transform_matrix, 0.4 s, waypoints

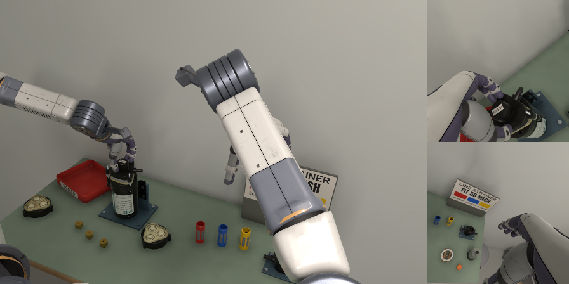R 514 -216 473, 0 0 -100, 100 0 0, 96, tips 15 -12 123, 21 106 124, 4 106 125, -13 107 122, -28 104 102. L 576 272 205, 0 0 -100, -96 -29 0, 46, tips 15 -16 124, 24 -77 125, 6 -77 126, -10 -41 66, -21 -39 59. Camera 13 -544 875, 66 55 -52, 67 -74 6
right matrix: -0.001 1.000 0.000 0.514 1.000 0.001 -0.001 -0.216 -0.001 0.000 -1.000 0.473; gripper: 0.096; thumb: 0.015 -0.012 0.123; index: 0.021 0.106 0.124; middle: 0.004 0.106 0.125; ring: -0.013 0.107 0.122; little: -0.028 0.104 0.102
left matrix: 0.287 -0.958 0.002 0.576 -0.958 -0.287 0.005 0.272 -0.004 -0.003 -1.000 0.205; gripper: 0.046; thumb: 0.015 -0.016 0.124; index: 0.024 -0.077 0.125; middle: 0.006 -0.077 0.126; ring: -0.010 -0.041 0.066; little: -0.021 -0.039 0.059

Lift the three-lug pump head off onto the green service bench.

right matrix: -0.001 1.000 0.000 0.513 1.000 0.001 -0.001 -0.216 -0.001 0.000 -1.000 0.474
left matrix: 0.288 -0.958 0.002 0.576 -0.958 -0.288 0.005 0.272 -0.004 -0.004 -1.000 0.206; gripper: 0.035; thumb: 0.015 -0.021 0.124; index: 0.024 -0.071 0.125; middle: 0.006 -0.071 0.125
